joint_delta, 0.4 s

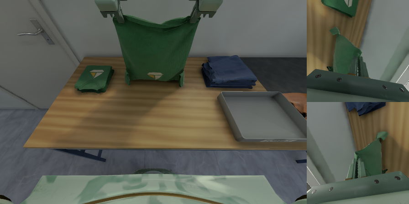R joints 119 32 -82 96 -141 108 118, 599 -139 348, 62 0 -79, -79 1 -62, 4. L joints 130 28 -98 93 111 -94 5, 602 113 347, 62 -1 -79, 79 0 62, 4. Torso joints 287. Base. Head 0 55. Camera 158 0 471, 57 0 -82, 0 -100 0

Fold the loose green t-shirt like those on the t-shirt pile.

R501498500496502500497498 L500500500499501500499499 B500500500
